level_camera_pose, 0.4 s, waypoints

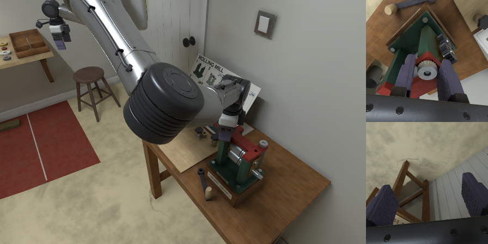R -644 479 1161, 0 100 0, -11 0 99, 94. L 145 518 516, -1 100 0, 26 0 96, 34. Base. Camera 767, 0 67 74, 100 0 0
R339620540500600500489500599094 L536629379499600500526500596034 B500500500

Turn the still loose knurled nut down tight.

L536630379499600500526501596000
